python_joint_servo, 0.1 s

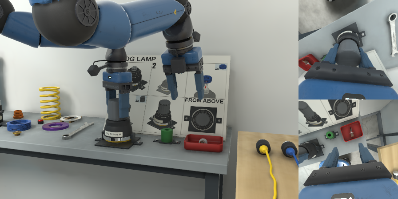R joints 0 10 94 0 -85 167, 566 -216 928, 32 0 -95, 21 -97 7, 63. L joints -25 23 64 0 -87 10, 527 4 858, 0 0 -100, 27 96 0, 59. Torso joints 787. Camera -117 -590 1045, 79 58 -17, 59 -81 0
right.servo_j([0.000, 0.170, 1.642, -0.001, -1.486, 2.916])
right.gripper.move(0.063)
left.servo_j([-0.442, 0.410, 1.115, 0.003, -1.523, 0.172])
left.gripper.move(0.059)
torso.move(0.787)

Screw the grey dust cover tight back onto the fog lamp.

left.servo_j([-0.442, 0.412, 1.110, 0.004, -1.523, -0.307])
left.gripper.move(0.049)
